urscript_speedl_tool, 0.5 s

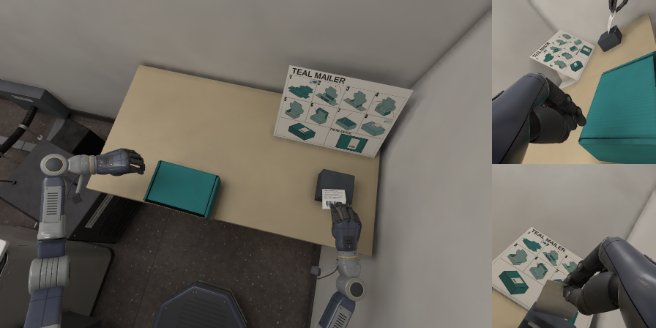R 291 873 142, -4 50 87, -1 -87 50, 0, tips 15 39 124, 21 49 125, 4 52 125, -13 51 121, -27 49 109. L -355 878 268, 45 89 10, -87 46 -19, 0, tips 15 -58 117, 22 -45 123, 5 -48 124, -13 -51 122, -27 -53 110. Base. Camera 1883, 0 95 32, 100 0 0

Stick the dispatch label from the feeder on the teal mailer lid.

speedl(in_tool([0.009, 0.005, 0.000, 0.00, 0.00, -0.01]), a=5) # right
rq_move(255) # right
set_thumb([0.002, 0.000, 0.001]) # right
set_index([0.000, 0.000, 0.000]) # right
set_middle([0.000, 0.000, 0.000]) # right
set_ring([0.000, 0.000, 0.000]) # right
set_little([0.000, 0.000, 0.000]) # right
speedl(in_tool([-0.004, 0.008, -0.002, 0.01, 0.00, 0.00]), a=5) # left
rq_move(255) # left
set_thumb([0.000, 0.000, 0.000]) # left
set_index([0.000, 0.000, 0.000]) # left
set_middle([0.000, 0.000, 0.000]) # left
set_ring([0.000, 0.000, 0.000]) # left
set_little([0.000, 0.000, 0.000]) # left
set_base([-0.038, 0.239, -0.005])
